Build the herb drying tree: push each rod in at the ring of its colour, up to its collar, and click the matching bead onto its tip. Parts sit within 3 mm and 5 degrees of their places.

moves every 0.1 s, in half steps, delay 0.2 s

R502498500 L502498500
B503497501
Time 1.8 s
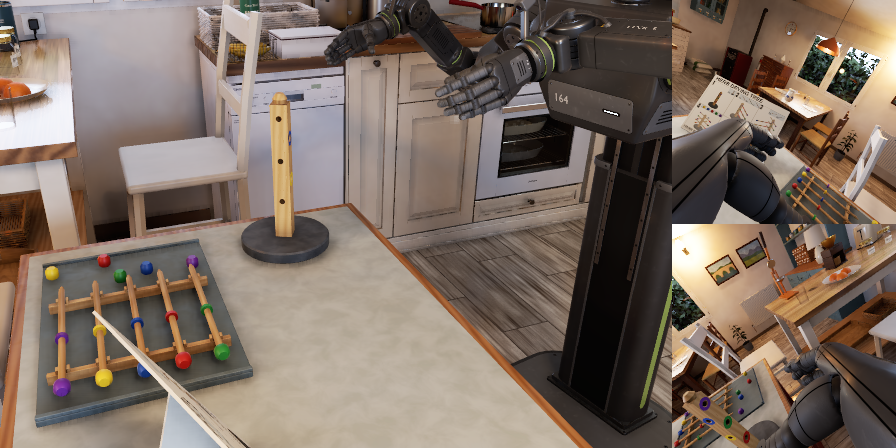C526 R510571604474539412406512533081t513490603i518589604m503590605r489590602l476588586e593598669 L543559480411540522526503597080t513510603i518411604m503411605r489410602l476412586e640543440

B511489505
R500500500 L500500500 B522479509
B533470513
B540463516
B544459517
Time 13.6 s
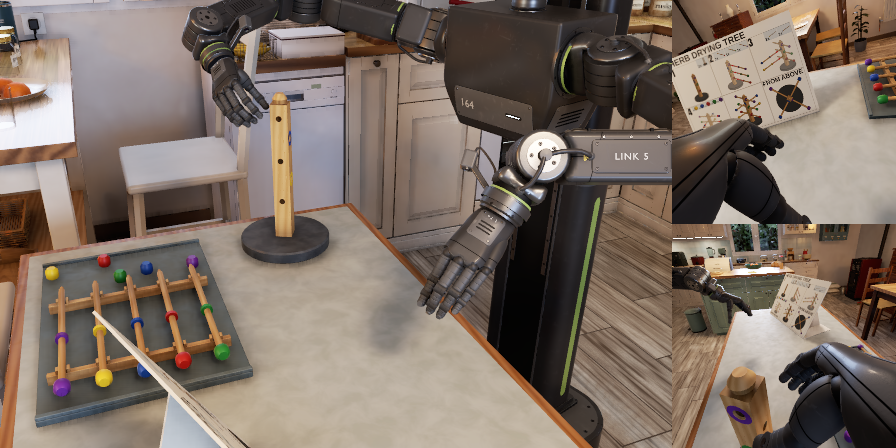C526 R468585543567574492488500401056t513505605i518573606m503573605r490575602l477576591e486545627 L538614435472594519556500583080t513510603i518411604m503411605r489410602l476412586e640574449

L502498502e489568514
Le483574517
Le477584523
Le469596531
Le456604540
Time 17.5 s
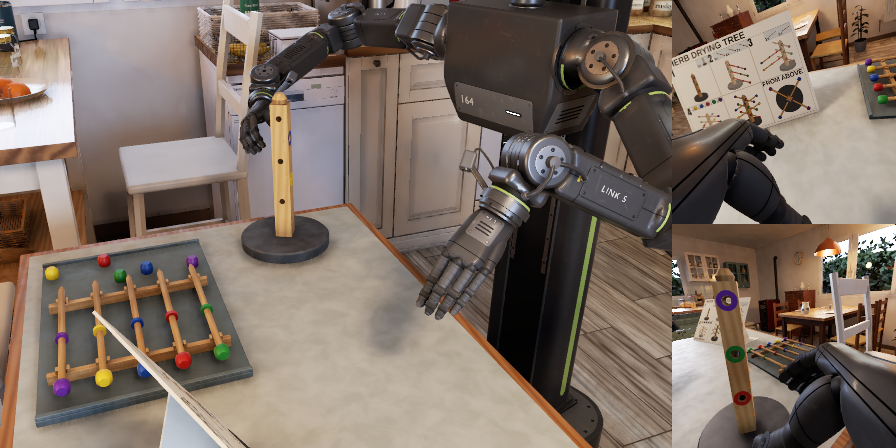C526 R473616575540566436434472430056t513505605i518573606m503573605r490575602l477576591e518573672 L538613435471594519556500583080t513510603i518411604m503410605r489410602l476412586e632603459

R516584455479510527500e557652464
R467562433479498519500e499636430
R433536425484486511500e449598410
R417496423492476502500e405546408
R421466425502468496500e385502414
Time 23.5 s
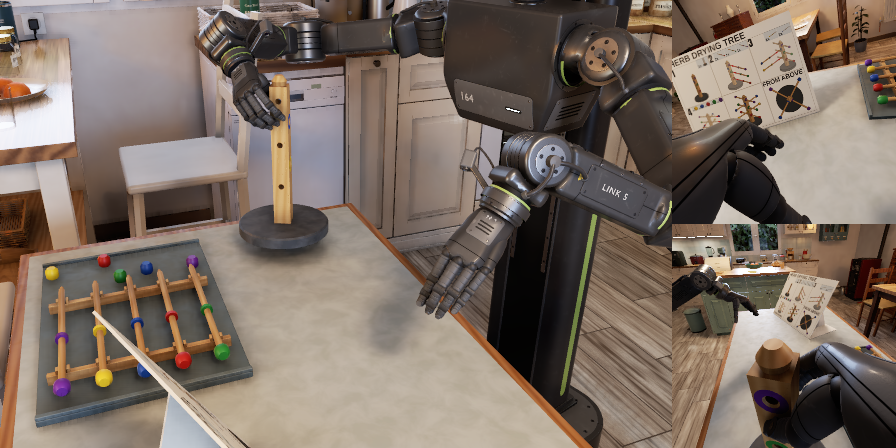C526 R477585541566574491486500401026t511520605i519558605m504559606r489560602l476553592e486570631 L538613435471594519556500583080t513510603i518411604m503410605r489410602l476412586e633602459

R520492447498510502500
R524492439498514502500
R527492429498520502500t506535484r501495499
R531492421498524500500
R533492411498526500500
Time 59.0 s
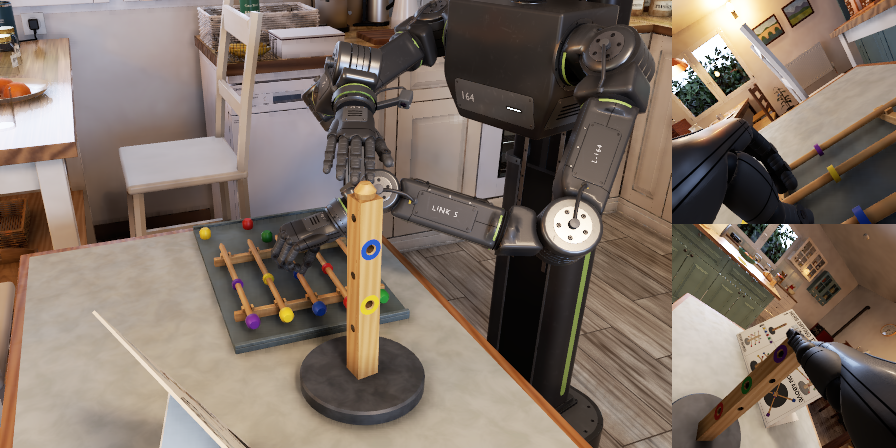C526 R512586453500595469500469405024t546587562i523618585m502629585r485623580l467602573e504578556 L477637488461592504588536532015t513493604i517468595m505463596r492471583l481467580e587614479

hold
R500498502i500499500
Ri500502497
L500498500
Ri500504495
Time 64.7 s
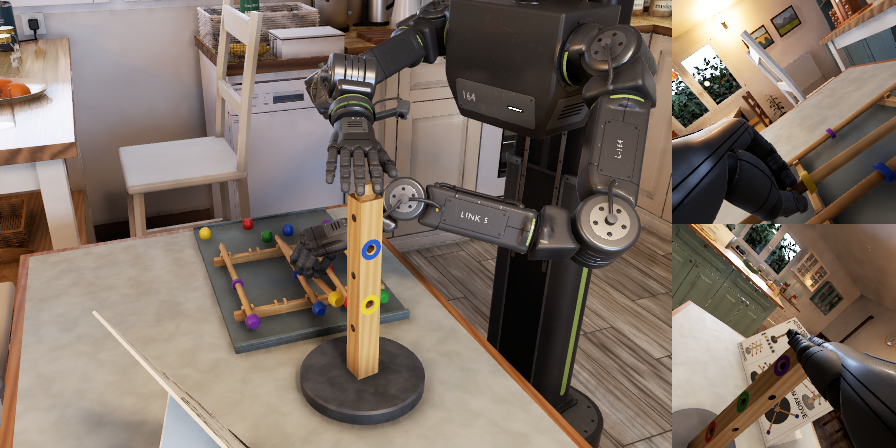C526 R512590450500593464502464407026t546587562i523620582m503630584r485623580l466604570e503579558 L495634476463593507590534525004t512481606i516466597m505463596r492471583l481467580e609608464

Ri489493507 L619508426502510494500t500487497
Rm511474521 L617506424502508494500t499486497
Ri488493507 L613504418502508494500
Ri488492507 L607502412t501486497
Ri488491508 L600496402502502496500t503486497
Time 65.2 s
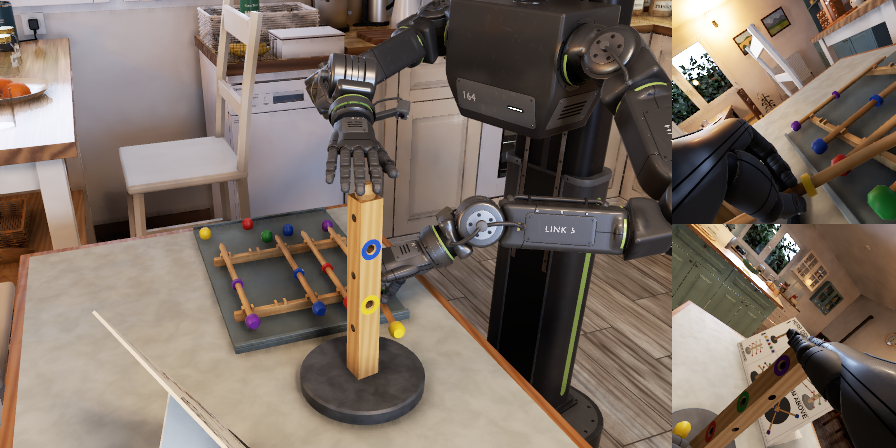C526 R512590450500593464502464407026t546587562i523621582m503631583r485623580l466604570e503579558 L521636460467594511593531519004t510481605i516466597m505462597r492471583l481467580e634594455

Ri488490509 L590492395
Ri488492507m512473521 L574484387500496498500
L559478380500492500500
Ri488491507 L539470375498486500500
Ri488492506 L519464373498482502500
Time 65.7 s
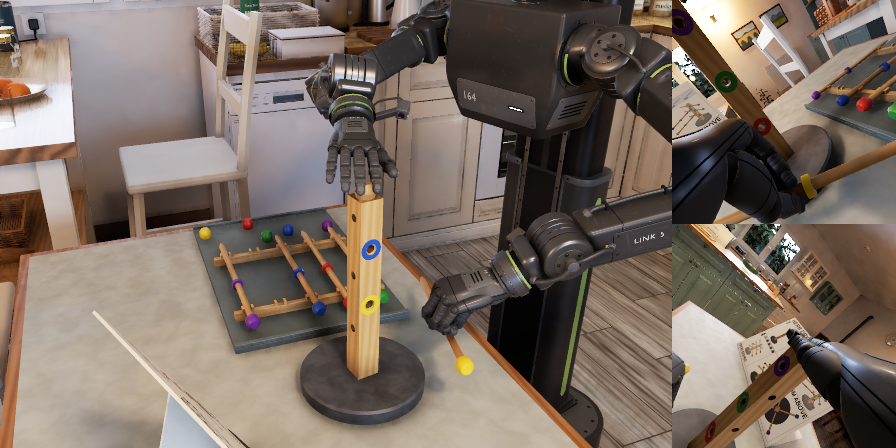C526 R512590450500593464502464407026t546587562i523620582m503630584r485623580l466604570e503579558 L542634438469594512594529519004t510481605i516466597m505462597r492471583l481467580e647579453

L497458374498480504500
Ri488493505 L479456375498478506500e452512488
L469454377496476506500
L465452377496474506500
Ri487493506 L462454388496474506500
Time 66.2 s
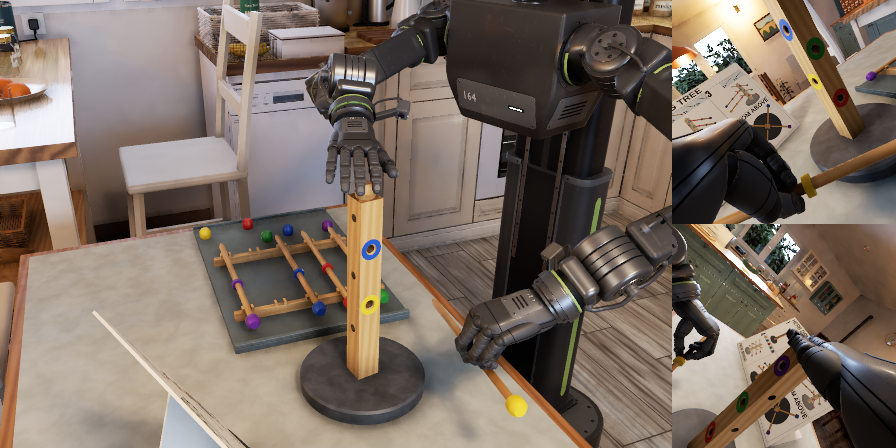C526 R512590450500593464502464407025t546587562i523620581m503630584r485623580l466604570e503579558 L544626410465593507590531531004t510480605i516466597m505462597r492471583l481467580e640580451

L457458410496476506500
Rm512474521 L462468441496482504500
L475482471
L488492492498494500500
Rm513473521
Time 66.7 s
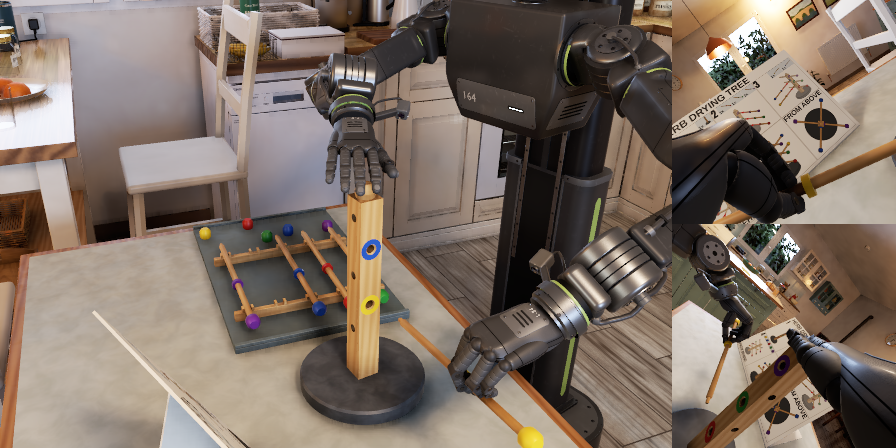C526 R512590450500593464502464407026t546587562i523620581m503631583r485623580l466604570e503579558 L536617389461592499582535545004t510480605i516465597m505462597r492471583l481467580e626582449

Ri487492507
hold
Rm512472521 L498502500502498502500
L498502500508492504500
Ri486493506 L498502500514486507500
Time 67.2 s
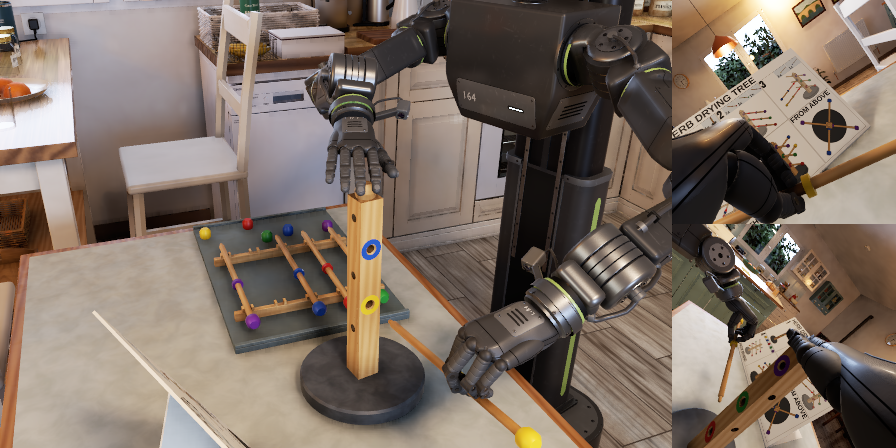C526 R512590450500593464502464407026t546587562i523620582m503630584r485623580l466604570e503579558 L535617388461592498581536546004t510480605i516465597m505462597r492471583l481467580e626582449

Rm513473520 L498500500516484509500
L498500500514486509500
hold
Rm513474520 L498500502
hold
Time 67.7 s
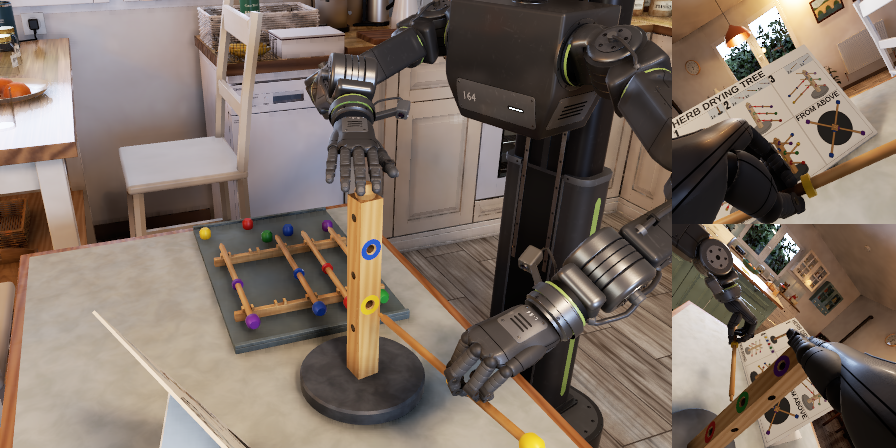C526 R512590450500593464502464407025t546587562i523620582m503629584r485623580l466604570e503579558 L535617388456590502575535556004t510480605i516465597m505462597r492471583l481467580e627582449

Ri486493505
Rm513474520
hold
hold
L498500504
L496500504
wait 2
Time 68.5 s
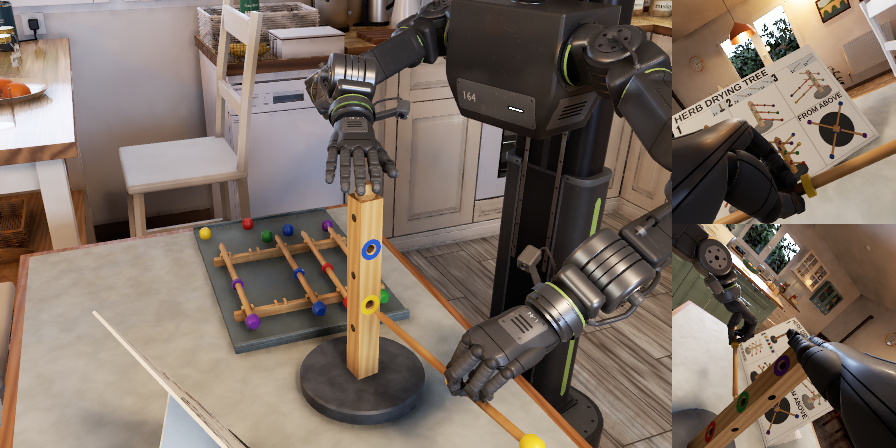C526 R512590450500593464502464407026t546587562i523620581m503630584r485623580l466604570e503579558 L535617388455589503574535557004t510480605i516465597m505462597r492471583l481467580e627582449

hold
L496500510
L491500518
L487502524
L487500524
L487500522
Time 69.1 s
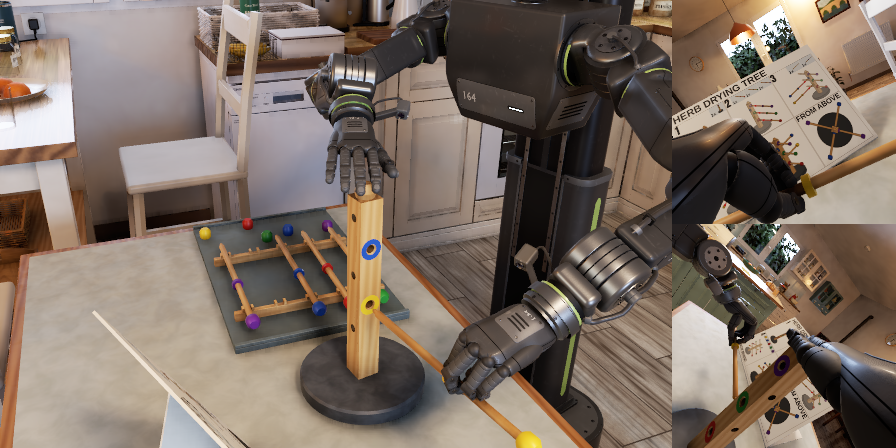C526 R512590450500593464502464407026t546587562i523620581m503630584r485623580l466604570e503579558 L534617390455589503574535557004t510480605i516465597m505462597r492471583l481467580e627582449

L489500520500502500500
L491500516
hold
Ri488493506
Ri489493506
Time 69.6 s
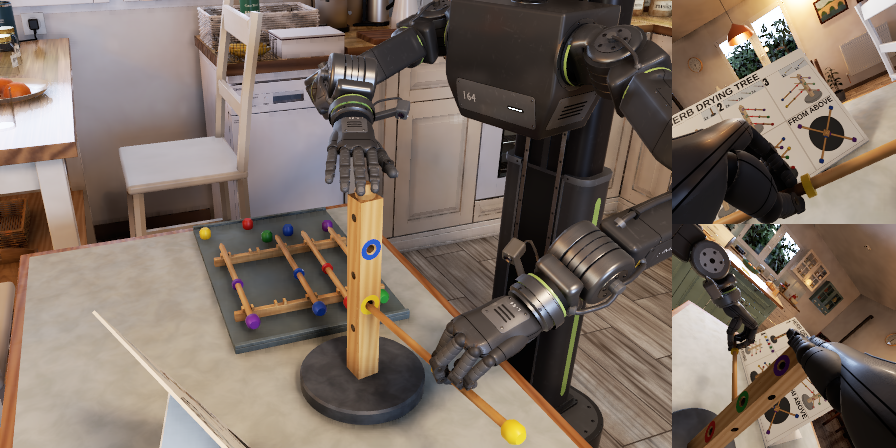C526 R512590450500593464502464407026t546587562i521620581m504630584r485623580l466604570e503579558 L531617394455589503575535557004t510480605i516465597m505462597r492471583l481467580e628582449

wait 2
Ri490493507m512474520 L496500508
Ri491493507 L491500518
L487500524
Ri491493507 L485500527
Ri492493507m511475520 L485500521
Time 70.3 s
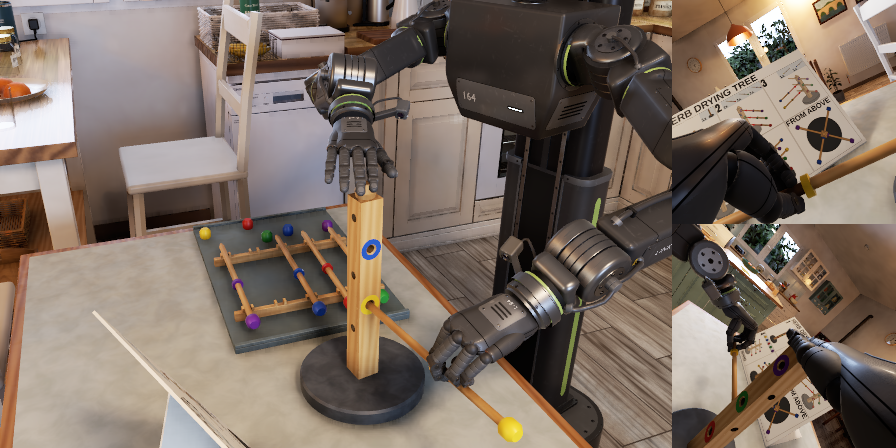C526 R512590450500593464502464407026t546587562i520622580m505630584r485623580l466604570e502579558 L531617395455589503574535557004t508480605i516465597m505462597r492471583l481467580e629581449

Lt508492500i500501499m499504498
Ri492492508 Lt511493500
L496500506t511493500m499504497
Ri492493507 Lt511490498m499505496
Ri492493507 L494500512t510488497
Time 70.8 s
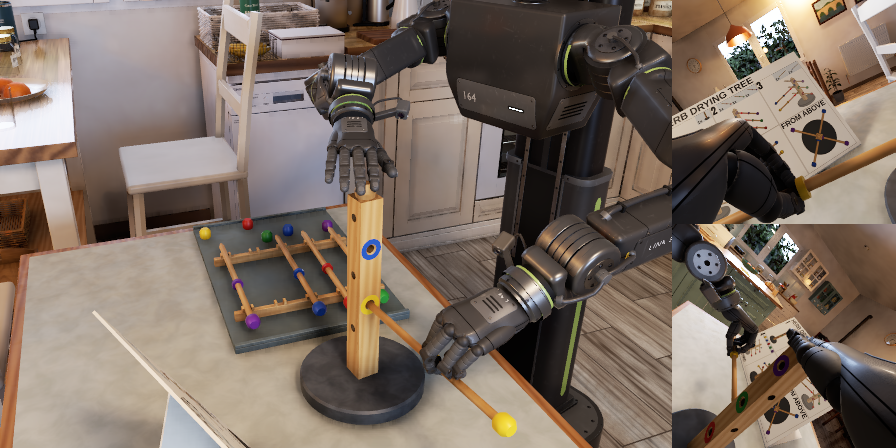C526 R512590450500593463502463407027t546587562i522622580m504630584r485623580l466604570e502579558 L530617398455589503575535556005t511481606i516465597m505462597r492471583l481467580e629581449

L476500539t509486497e500492498
Ri492492508m510474520 L457500572
L444498598
Ri492491508 L438498610
Ri492491508 L438498612
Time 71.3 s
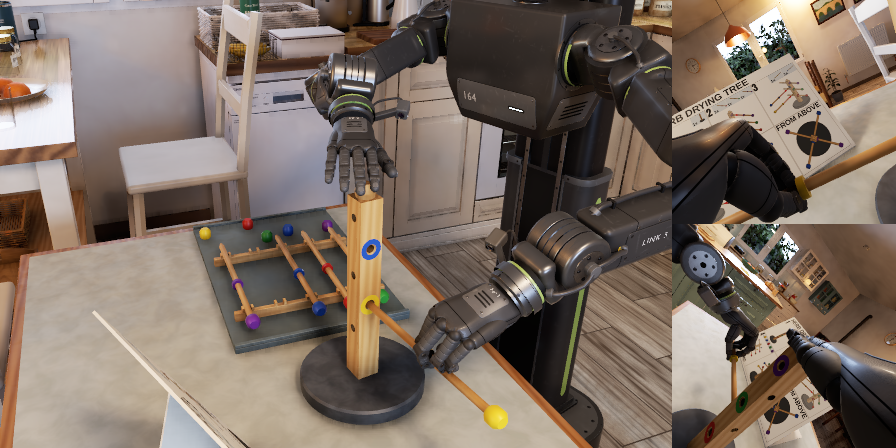C526 R512590450500593463502463407026t546587562i522622580m504630584r485623580l466604570e502579559 L526618404456590503575535556004t512481606i516465597m505462596r492471583l481467580e629581449

Ri492491508 L440498608500500500500
Ri493491507 L451498588
Ri493491508m509476519 L464498565
L477498537
L487498518
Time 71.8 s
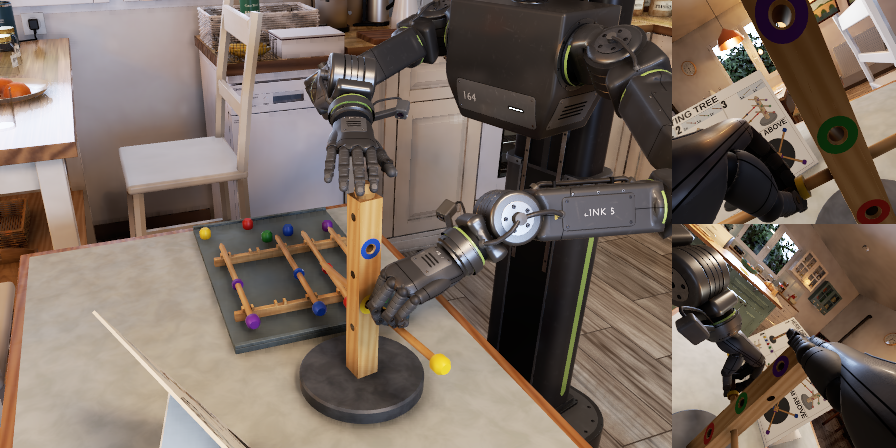C526 R512590450500593463502463407025t546587562i522620582m505629585r485623580l466604570e502579559 L515617425456590502575535556004t512480606i516465597m505462596r492471583l481467580e625586450

Rm509477519 L498498502
Ri493491509 L502498494
L504498492
hold
Ri493492507
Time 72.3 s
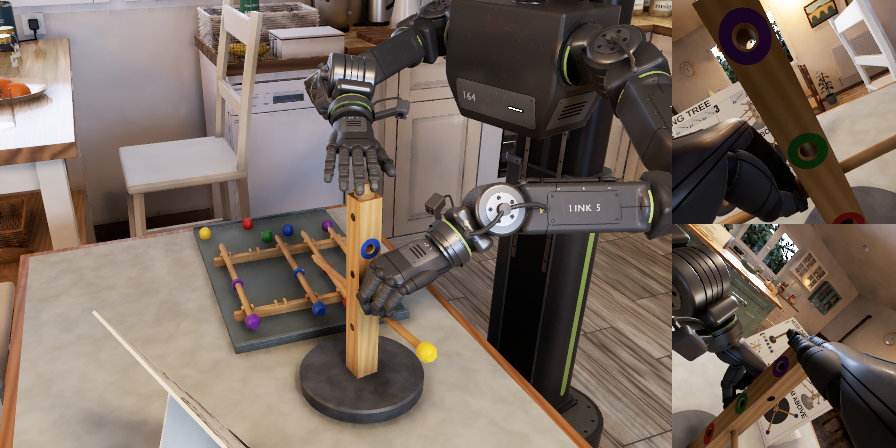C526 R512590450500593463502463407025t546587562i522620582m505630584r485623580l466604570e502579559 L513617427456590503575535556004t514481606i516465597m505462596r492471583l481467580e625586450

hold
Rm508476520
Ri494493507 Lt497504500i500502499m500502500
Rm508475520 Lt496511500m500503499r500501500
Lt496511500
Ri494493507 Lt497511499
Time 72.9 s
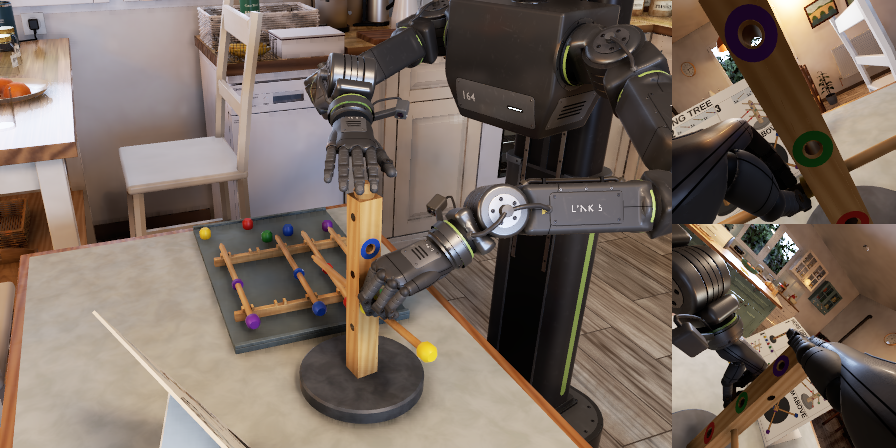C526 R512590450500593463502463407026t546587562i522620582m504630584r485623580l466604570e502579558 L514617426456590502575535556008t514485606i516466597m505463597r492471584l481467580e625586450

Ri494494506m508474520 Lt498510499i500501499
Lt499506499m501503498
Ri494494506m507475520 Lm501503497
Ri494494506 Li500501499
Ri493494505
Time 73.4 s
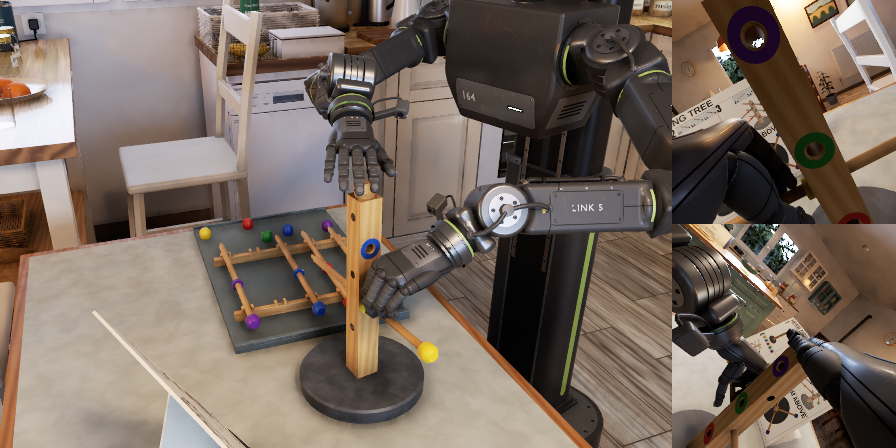C526 R512590450500593463502463407025t546587562i523620582m504629585r485623580l466604570e502579558 L514617426456590503575535556020t511498605i516466596m504464596r492471584l481467580e625586450

Lt500499500
Li500502499
Lm501503497
Ri494495505
Ri494495505m508474520 Li500501499
L504498500
L523480487m501504497
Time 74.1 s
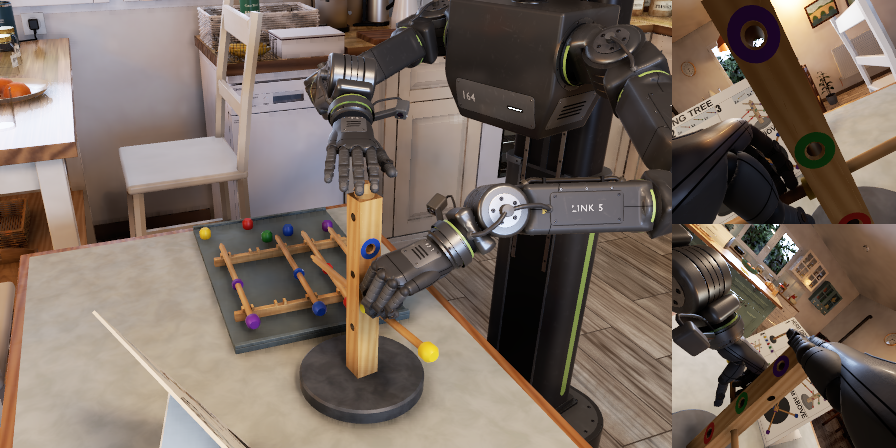C526 R512590450500593463502463407025t546587562i522620582m504630585r485623580l466604570e502579558 L514617426456590503575535556019t511497605i517467596m504464596r492471584l481467580e625586450

L543464482
Ri494495505 L560474510498504500500i500501499m501504497
L562500554496510500500
L557528592494514498500t499499500
Ri495496504 L544542612494514498500
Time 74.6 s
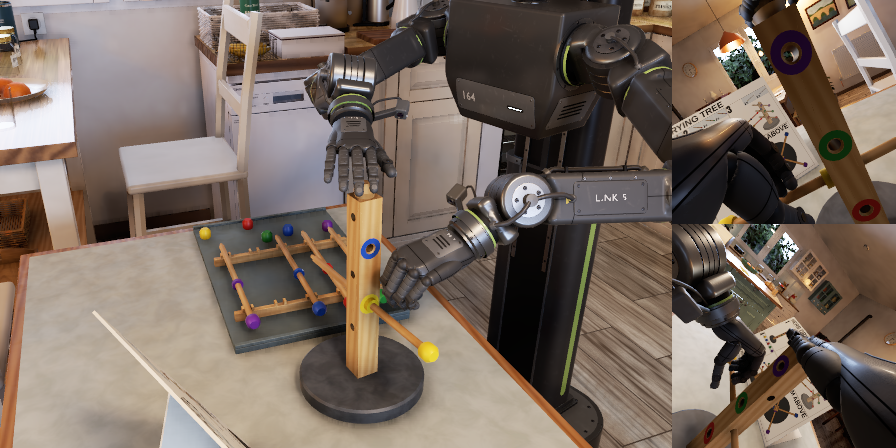C526 R512590450500593463501463407025t546587562i522620582m504629585r485623580l466604570e503579558 L523613427456590502576536554016t511497605i517468594m505467593r492471584l481467580e634581450

Rm508475519 L515548619496514498500
Rm508476519 L487548622496514498500
L459546619496514498500e458556510
Ri495496504 L442542614496512498500e435564514
L428538607496512498500
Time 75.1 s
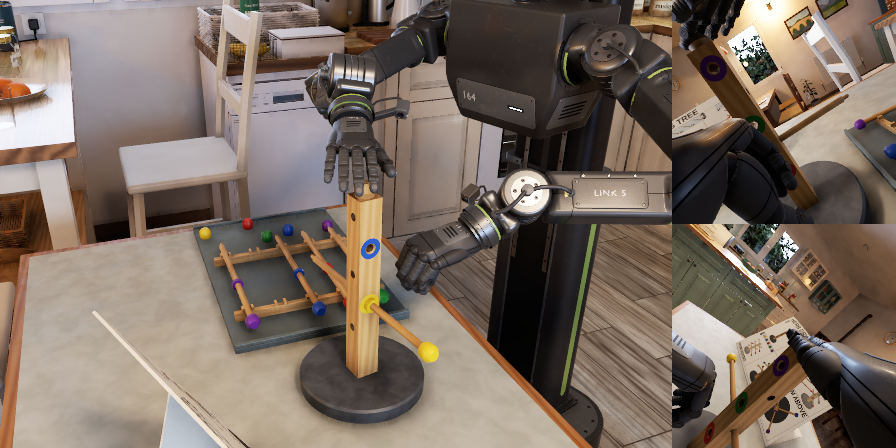C526 R512590450500593464501464407025t546587562i522620582m504629585r485623580l466604570e503579558 L525623452458590503581537545016t510496605i517468594m505467593r492471584l481467580e637588453

Rm508476519 L420534603496512498500
Ri495497504 L414532599496510500500
Rm508477519 L412532595496510500500
L408532593496508500500e396552542
Ri495494506 L406532591496508498500
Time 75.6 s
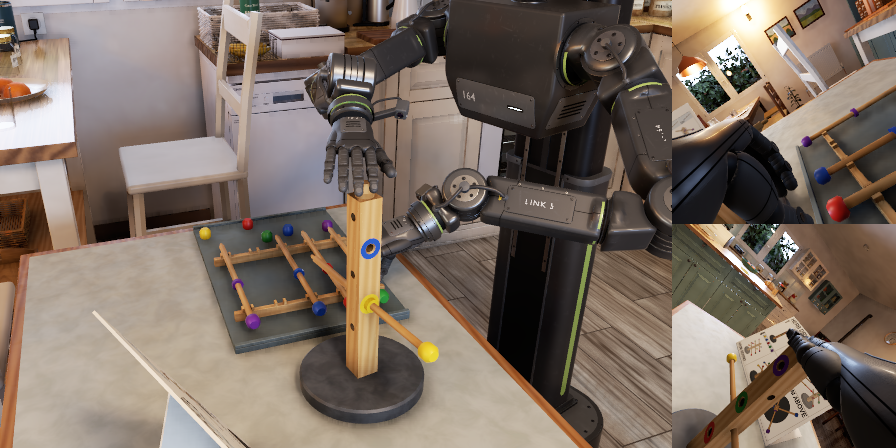C526 R512590450500593464502464407026t546587562i522621581m504629585r485623580l466604570e503579558 L508631475459591504585537537016t510496605i517468594m505467593r492471584l481467580e618603459

Ri495493507 L405530588496508500500
L409526583498508500500
Ri494496505 L436518558498506500500
Ri494496504
hold
